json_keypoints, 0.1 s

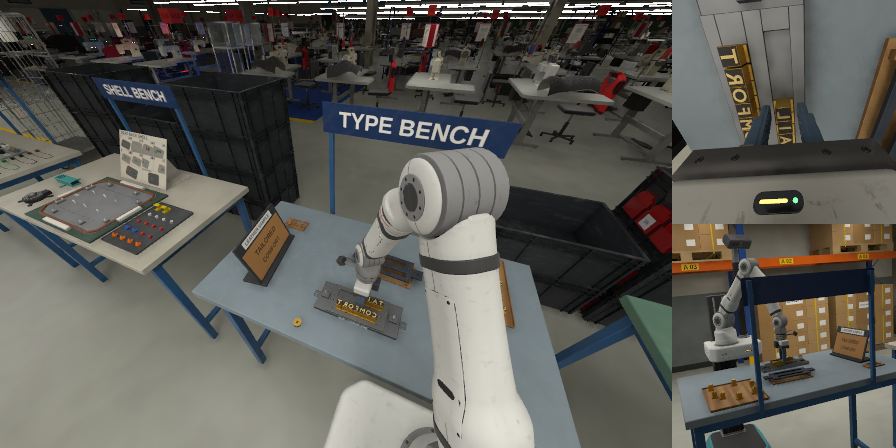R 415 256 51, 0 0 -100, 100 1 0, 32. Base. Head 23 42. Camera 1 183 752, 68 29 -67, 39 -92 0
{"arm": {"points": [415.1, 255.8, 170.6, 388.7, 255.4, 50.6, 441.1, 256.1, 50.5]}, "base": [0.0, 0.0, 0.000], "head": [0.400, 0.733]}

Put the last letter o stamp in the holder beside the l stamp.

{"arm": {"points": [430.3, 239.1, 194.0, 404.0, 240.3, 74.0, 456.3, 237.8, 73.9]}}
